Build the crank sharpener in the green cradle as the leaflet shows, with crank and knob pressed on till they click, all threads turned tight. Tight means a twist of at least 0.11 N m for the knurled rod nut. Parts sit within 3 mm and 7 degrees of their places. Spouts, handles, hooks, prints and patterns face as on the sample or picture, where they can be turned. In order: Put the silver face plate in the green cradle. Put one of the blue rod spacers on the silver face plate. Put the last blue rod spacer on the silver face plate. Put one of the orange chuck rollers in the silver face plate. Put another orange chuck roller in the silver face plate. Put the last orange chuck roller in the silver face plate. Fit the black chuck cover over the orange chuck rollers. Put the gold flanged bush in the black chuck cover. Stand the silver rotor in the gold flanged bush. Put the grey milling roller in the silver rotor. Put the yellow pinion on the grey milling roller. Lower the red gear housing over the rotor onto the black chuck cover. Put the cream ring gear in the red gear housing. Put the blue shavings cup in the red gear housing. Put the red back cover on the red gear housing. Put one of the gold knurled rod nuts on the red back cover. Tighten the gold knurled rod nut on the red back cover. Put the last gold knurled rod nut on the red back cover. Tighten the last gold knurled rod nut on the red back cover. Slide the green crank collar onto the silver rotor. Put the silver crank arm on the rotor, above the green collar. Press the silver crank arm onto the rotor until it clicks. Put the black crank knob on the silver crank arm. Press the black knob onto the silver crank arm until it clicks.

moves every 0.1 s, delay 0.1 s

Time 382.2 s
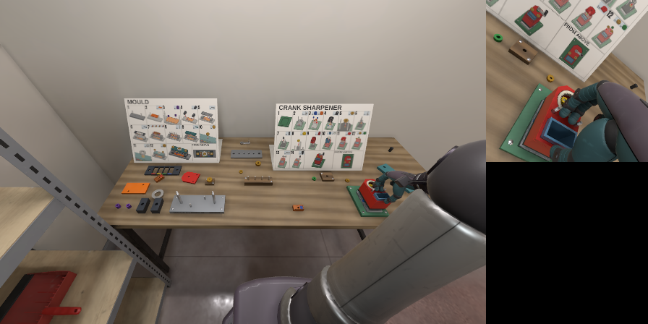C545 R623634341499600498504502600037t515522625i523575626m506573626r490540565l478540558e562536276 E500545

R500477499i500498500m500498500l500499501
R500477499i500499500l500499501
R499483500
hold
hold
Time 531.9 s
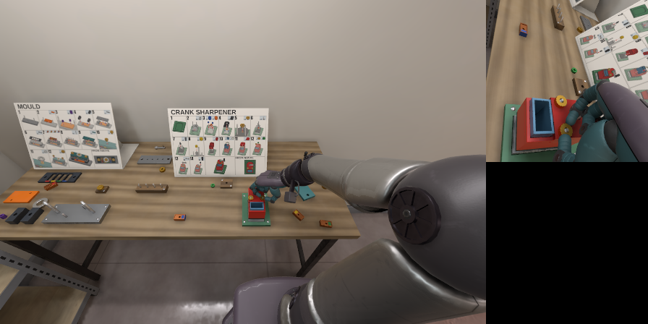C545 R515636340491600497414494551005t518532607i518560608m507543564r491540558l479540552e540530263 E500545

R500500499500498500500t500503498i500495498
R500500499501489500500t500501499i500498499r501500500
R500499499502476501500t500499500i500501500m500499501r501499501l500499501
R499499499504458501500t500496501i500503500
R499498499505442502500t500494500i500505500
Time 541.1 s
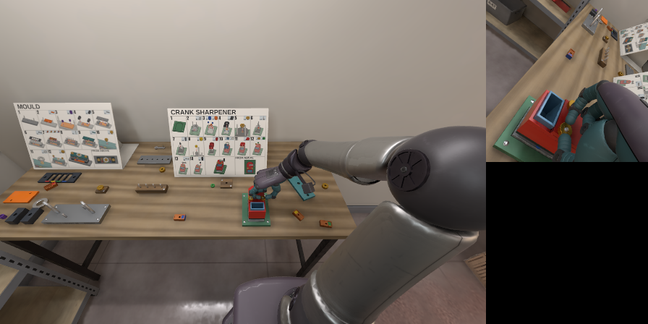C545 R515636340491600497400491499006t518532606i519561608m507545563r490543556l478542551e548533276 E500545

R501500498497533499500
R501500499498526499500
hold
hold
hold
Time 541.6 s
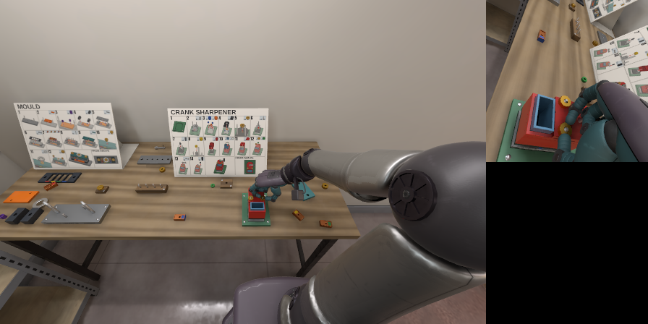C545 R515636340492600497407493535006t518532607i519561608m507545563r490543556l478542551e543531268 E500545

hold
R500500499499506500500
R500500499499512500500
R501500499498518500500
R501500499499519500500
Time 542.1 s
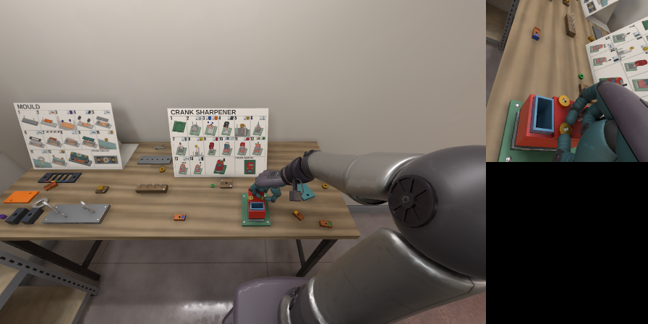C545 R515636340492600497409494541006t518532607i519561608m507545563r490543556l478542551e541531266 E500545

R501500499499515500500
R500500499
hold
hold
hold
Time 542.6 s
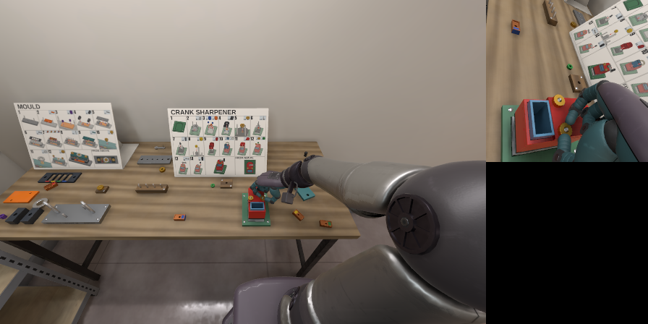C545 R515636340491600497418494557006t518532607i519561608m507545563r490543556l478542551e538530262 E500545

Rt503512494i502489494
Rt501504498i500496498
Rt500499500i500501500
Rt499496501i499503500
Rt500494500i500505500
hold
Rt500499499i500503500m500499504r500499502l500499501
Ri499501500m500499507r500498506l501498505
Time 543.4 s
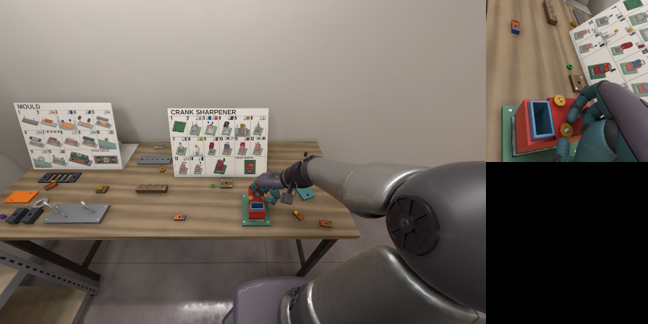C545 R515636340491600497418494557013t518526607i519565608m507545563r490543556l478542551e538530262 E500545

Rt499501500i499501500m500498507r500499504l500498504
Rm499500506r500498504l501498505
Rm499501504r500499505l501499504
Rm500501503l501500504
Rl500500502
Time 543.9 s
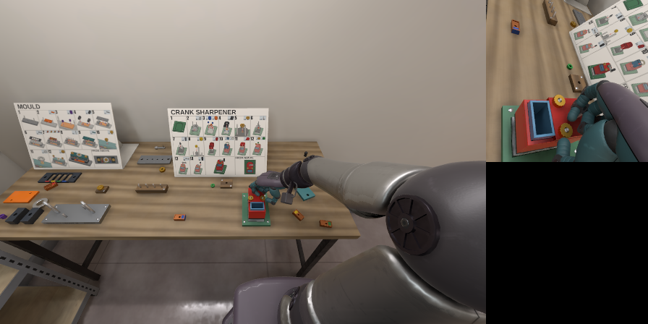C545 R515636340491600497418494557013t517527607i518567608m506543572r490540562l478539557e538530262 E500545

R501500499m500500501r500500502l500500501
hold
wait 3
R500499500500496500500
R500498500501491500500
R500498500502479500500
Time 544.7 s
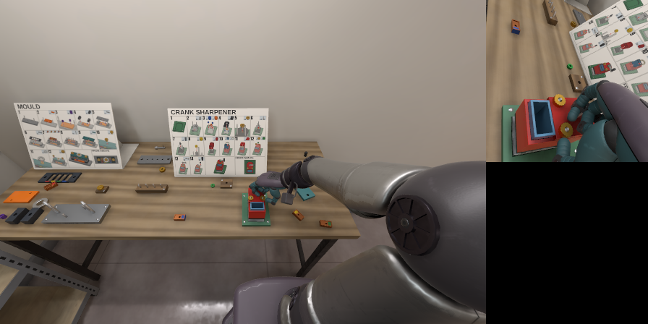C545 R515636340491600497418494556013t517527607i518567608m506544574r490540566l478539559e538530262 E500545

R500498499503468501500
R500499499503456502500
R500499499504449502500
R500500500504445502500
R500501499505443502500
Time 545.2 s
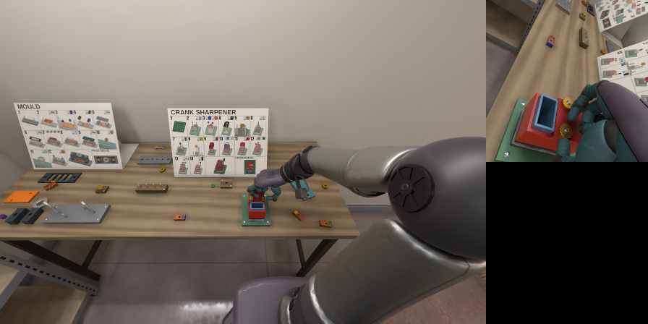C545 R515636340491600497402492516013t517527607i518567608m506544574r490540566l478539559e545532272 E500545

R500501499505443502500
R500501499505446502500
R500501499503460501500
hold
hold
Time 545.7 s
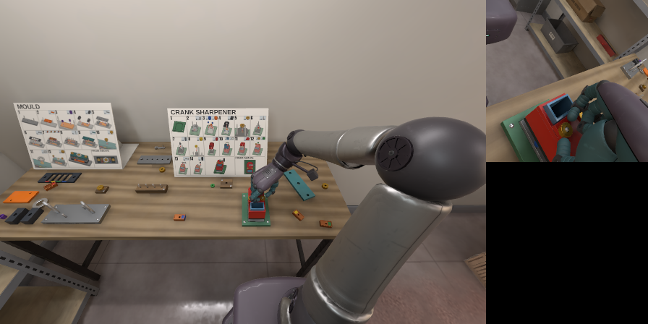C545 R515636340491600497416491446013t517527607i518567608m506544574r490540566l478539559e553538288 E500545

hold
hold
hold
Rt500505500i500495500
hold
Ri500495500
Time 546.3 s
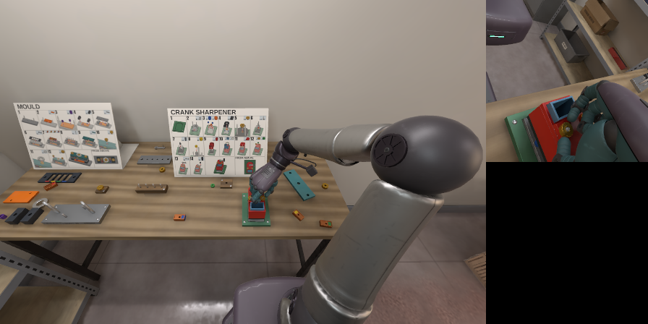C545 R515636340492600497421491439010t517529607i518565608m506544574r490540566l478539559e553538290 E500545

Rt500502500i501495500
Rt500499499i500497499
Rt501505496i502492495m500500498r500501498l501500498
Rt502512494i503487492m500500497r500500497
Rt502513493i503487492m500500497r500500497l501500497
Rt501515493i502485492m500500497r500500497
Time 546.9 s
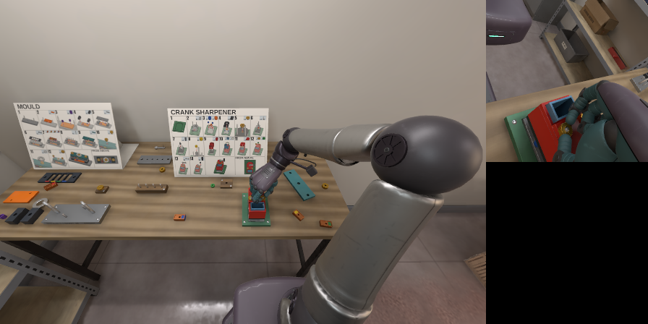C545 R515636340492600497421492439006t518532606i519561607m506544571r490540564l479539558e553538290 E500545

Rm500500497r500500497l501500497
R501499498500501501500t502515493m500500497r500500497
R501500498500503501500t504515492m500500497r500500497l500500498
R501500498499507500500m500500497r500501497l500500498
R501500498499514500500
